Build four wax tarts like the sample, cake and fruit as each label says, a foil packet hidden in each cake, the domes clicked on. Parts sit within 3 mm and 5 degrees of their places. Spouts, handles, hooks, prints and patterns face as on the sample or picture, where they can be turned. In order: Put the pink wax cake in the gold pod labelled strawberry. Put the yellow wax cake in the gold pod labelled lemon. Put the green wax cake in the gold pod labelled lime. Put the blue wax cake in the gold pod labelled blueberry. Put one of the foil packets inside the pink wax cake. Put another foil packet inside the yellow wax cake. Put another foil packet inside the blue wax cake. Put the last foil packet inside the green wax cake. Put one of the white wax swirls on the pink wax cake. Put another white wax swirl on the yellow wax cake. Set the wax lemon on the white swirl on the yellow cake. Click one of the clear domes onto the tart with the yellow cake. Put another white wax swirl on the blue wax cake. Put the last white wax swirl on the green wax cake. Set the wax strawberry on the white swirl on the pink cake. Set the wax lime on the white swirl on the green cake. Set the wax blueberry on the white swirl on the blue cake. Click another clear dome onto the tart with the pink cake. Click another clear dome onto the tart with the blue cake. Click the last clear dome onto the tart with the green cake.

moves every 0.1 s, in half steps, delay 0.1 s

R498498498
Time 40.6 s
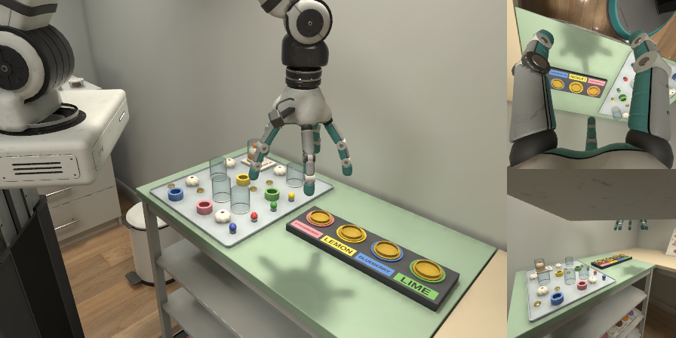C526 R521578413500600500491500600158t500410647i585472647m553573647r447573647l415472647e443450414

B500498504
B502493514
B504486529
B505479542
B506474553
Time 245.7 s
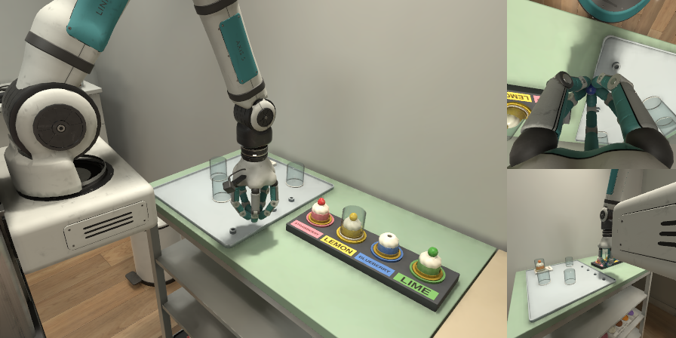C526 R507625444500600500496500600015t500484646i514495646m509512646r491513646l484495646e466473416

R592476471
R590478469
R590478469
R592478471
R592480471
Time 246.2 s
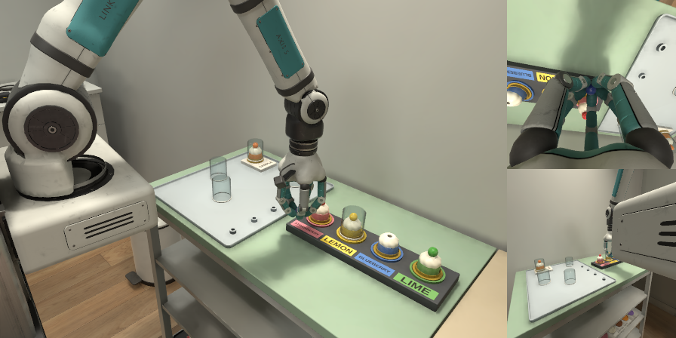C526 R530619437500600500496500600015t500484646i514495646m509512646r491513646l484495646e473476412

R592482471
R592484469
R592486469
R592490471
R592496471
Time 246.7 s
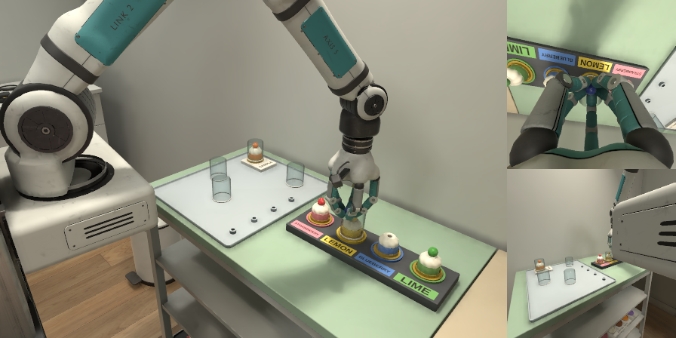C526 R558614428500600500496500600015t500484646i514495646m509512646r491513646l484495646e486485407

R582506473
R568514479
R542520486
R516524494
R502514498
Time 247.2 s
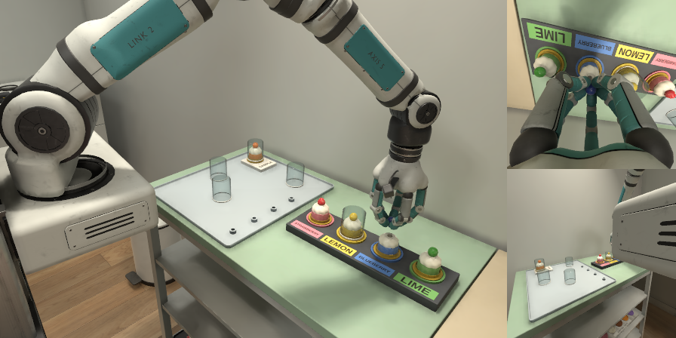C526 R576617423499600500496500600015t500484646i514495646m509512646r491513646l484495646e495495406

R500502500
R498498500
hold
Ri495503497m497497499l506500498
hold
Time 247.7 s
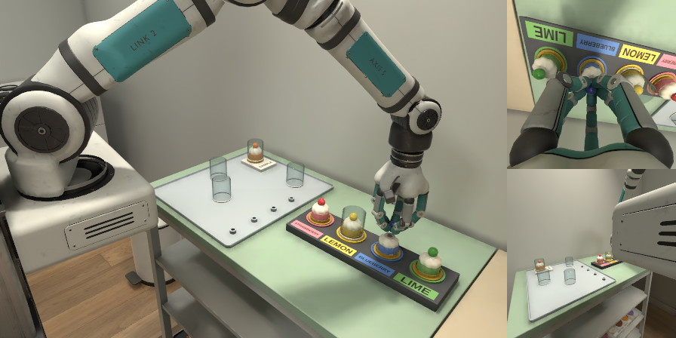C526 R576619423500600500496500600015t500484646i514495646m509512646r491513646l484495646e496497406

hold
R496498500
hold
hold
Rt500503499i494502497m497496497l505502497
hold
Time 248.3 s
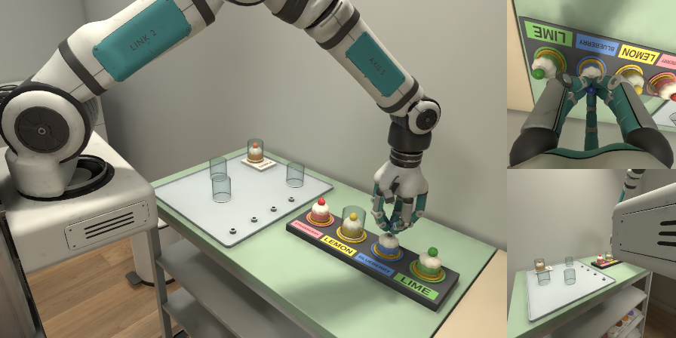C526 R576619423500600500496500600015t500484646i514496646m508512647r491513646l484494646e495496406

R498500500
R496506500
R496512500
R496514500
R498514500
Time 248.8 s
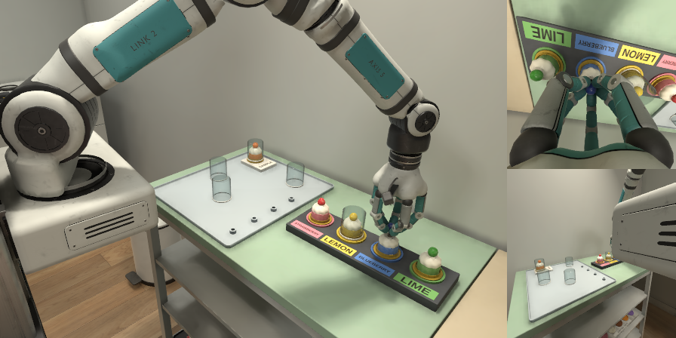C526 R576621423500600500496500600015t500484646i514496646m508512646r491513646l484495646e496497406

R498512498
R498508498
hold
R498500500
hold
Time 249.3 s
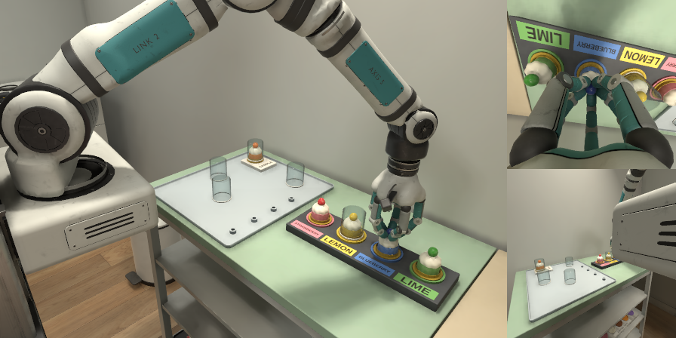C526 R576624423500600500496500600015t500484646i514496646m508512646r491513646l484495646e497499406

hold
Rt500502499i497501498m499498499r502497498l503501499
Rt500501500i499500500m499500500r500500501l500500501
Rt500499500i501500500m500501500r500501500l499500500
Rt500499500i501500500m500501500r499501500
Rt500498499m501501499l499500499
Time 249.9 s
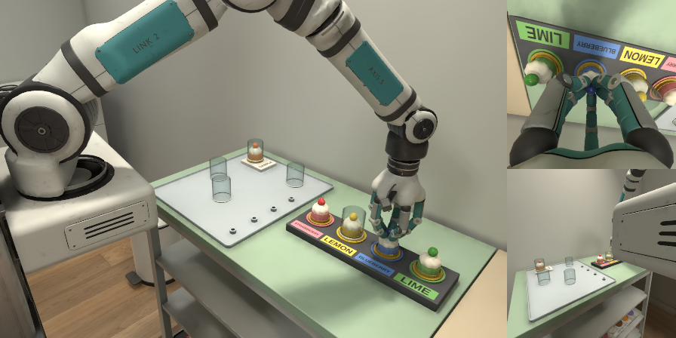C526 R576624423500600500496500600018t500483646i515495647m509513646r490514647l483495646e497499406

Rt500498500i501500500m501501500r499501500l499499500
Rt500495500i505498500m503504500r497504500l495498500
Rt500492500i509497500m506507500r495507500l492497500
Rt500489500i512496500m507510500r493509500l489497500
Rt500488500i513496500m508511500r493510500l488496500
Rt500488500i513496500m508511500r493510500l488496500
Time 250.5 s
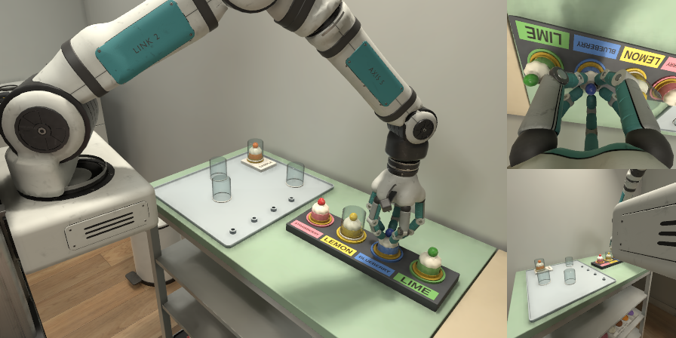C526 R576624423500600500496500600032t500475646i522493646m514519646r486519646l476492646e497499406

Rt500488500i513496500m508510500r493510500l488496500
Rm506508500r494508500
hold
hold
Rm501501501
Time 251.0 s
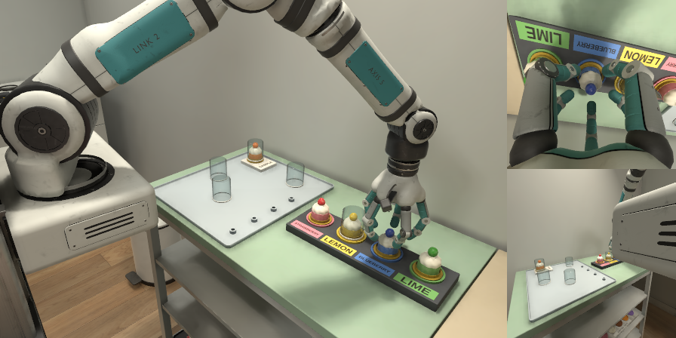C526 R576624423500600500496500600064t500459646i538488646m523532646r476532646l462487646e497499406

hold
Rm501501501
R496488500
R494470504
R480458518
R456458542
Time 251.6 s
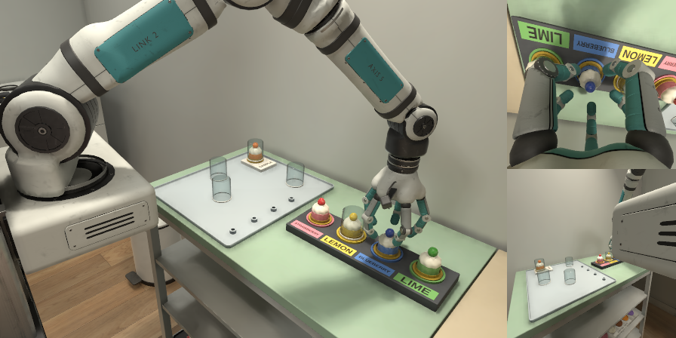C526 R575620424500600500496500600066t500459646i539488646m524533647r476533646l461487646e494495407

R437468561
R425482571
R421492575
R421496575
R421496575
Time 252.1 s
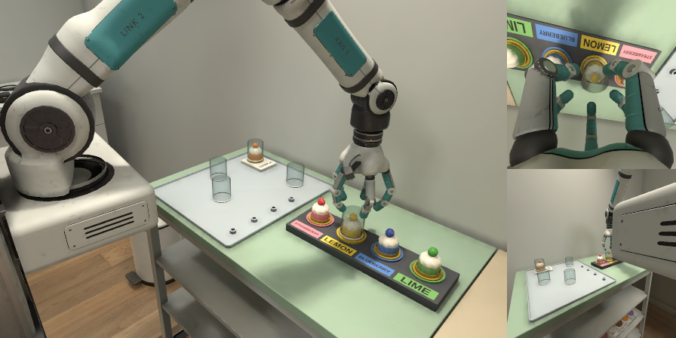C526 R557615442501600500496500600066t500459646i539488646m524533647r476533646l461487646e483485415

R421496575
R423496575
R423496575
R421496575
R423496573
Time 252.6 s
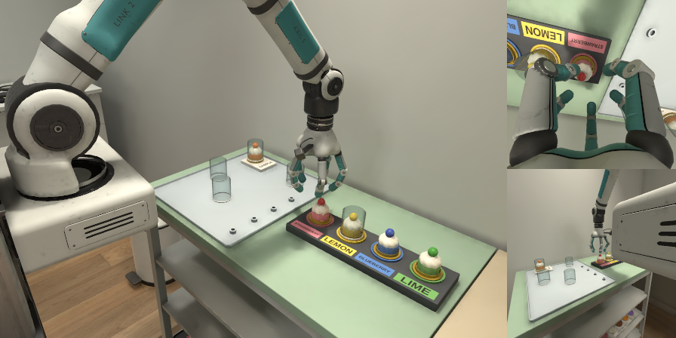C526 R535614463501600500497500600066t500459646i539488646m524533647r476533646l461487646e472480424

R423496573
R423496573
R421496573
R421498573
R423498573
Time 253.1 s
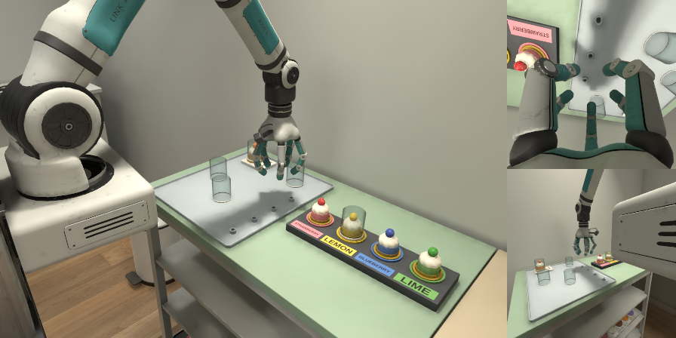C526 R516614482501600500496500600066t500459646i539488646m524533647r476533646l461487646e465479431

R423498575
R423500573
R423502573
R423502573
R423504573
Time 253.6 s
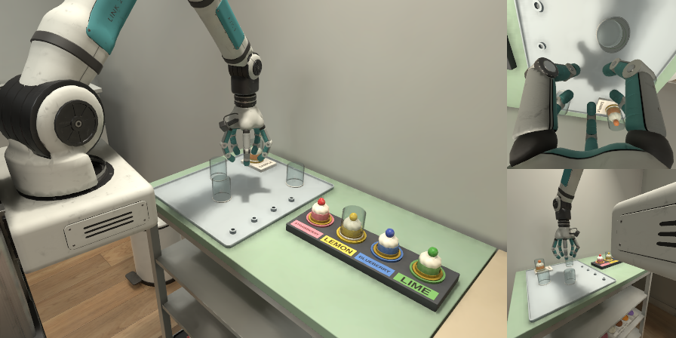C526 R493614505501600500496500600066t500459646i539488646m524533647r476533646l461487646e454481443

R427508569
R433514563
R448518549
R468524528
R486520510
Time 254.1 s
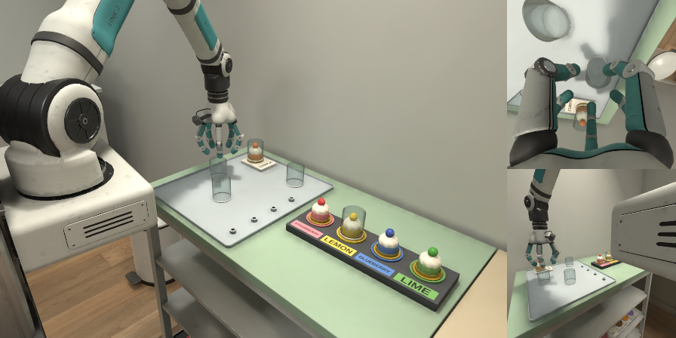C526 R475618522501600500497500600066t500459646i539488646m524533647r476533646l461487646e448488452

hold
hold
hold
R500498498
R500500498
R500510498
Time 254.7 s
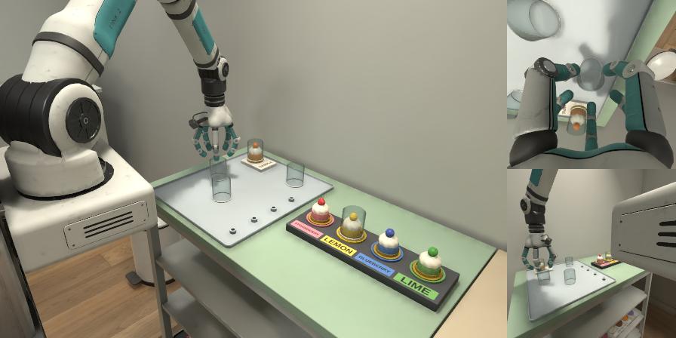C526 R475621523500600500496500600066t500459646i539488646m524533647r476533646l461487646e448488453

R500522496
R500532496
R500536498
R500532498
R500522498
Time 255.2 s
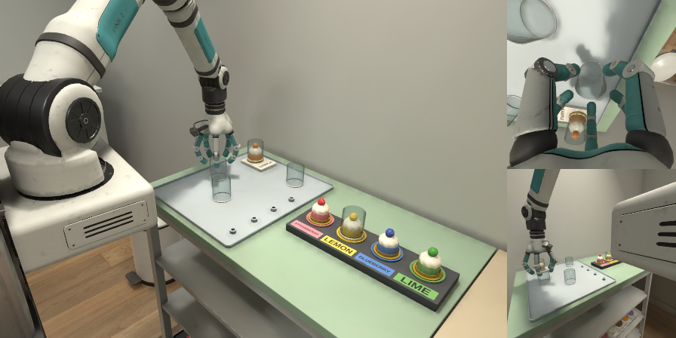C526 R475628523500600500496500600066t500459646i539488646m524533647r476533646l461487646e449492456

R500510498
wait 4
R500498496
hold
R500496496
R500496496
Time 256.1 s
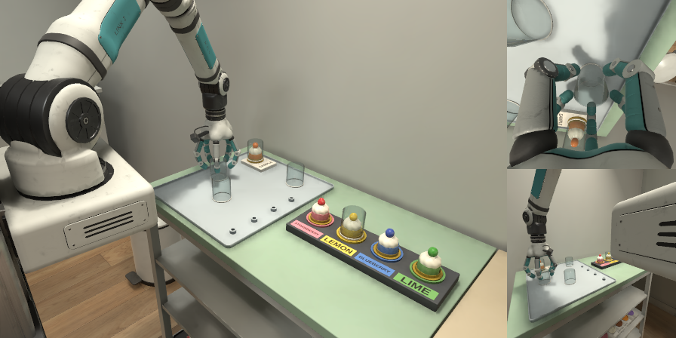C526 R475631523500600500496500600066t500459646i539488646m524533647r476533646l461487646e450494457

hold
hold
Rt500503500i497501500m498497500r502497500l502501500
Rt500504500i496501500m497496500r503496500l504501500
Ri496501500
Rt500504500i496501500m497496499r503496500l504501500
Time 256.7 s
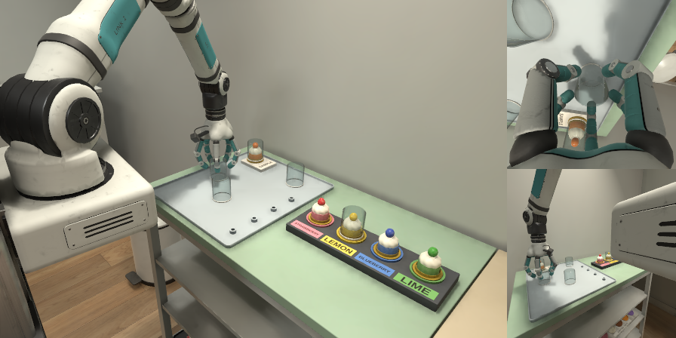C526 R475631523500600500496500600059t500462646i536489646m522530647r478530646l464488646e450494457

Rt500504500i496501500m497496499r503496500l504501500
Rt500504500i496501500m497496500r503496500l504501500
Rt500504500i496501500r503496500l504501500
Rt500501500i499500500m499500500r501499500l500501500
Rt500503499i495502498m497496498r504495498l505502499
Rt500506498i490503496m494492496r506491496l509503497
Rt500509496i488504495m493490495r508489494l512504495
